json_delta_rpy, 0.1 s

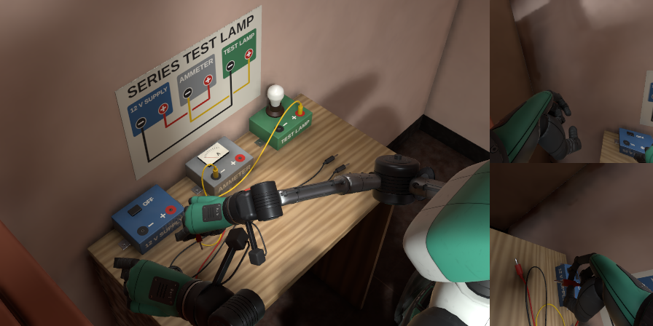R 579 140 124, 40 -9 -91, 62 76 20, 1, tips 18 35 106, 24 56 107, 7 45 62, -10 43 55, -22 42 50. L 477 332 334, 63 -24 -74, -69 -60 -40, 11, tips 17 -28 106, 17 -66 108, 6 -43 74, -10 -40 66, -21 -39 59. Base. Camera 26 575 1153, 45 -48 -76, -74 -68 -1

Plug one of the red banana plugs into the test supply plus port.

{"right": {"position": {"x": 17.0, "y": -6.8, "z": 2.0}, "rotation": {"roll": -3.8, "pitch": -4.3, "yaw": 2.9}, "grip": 0.00, "thumb": {"thumb_x": 0.5, "thumb_y": 2.1, "thumb_z": -2.0}, "index": {"index_x": 0.1, "index_y": -2.3, "index_z": -1.7}}}
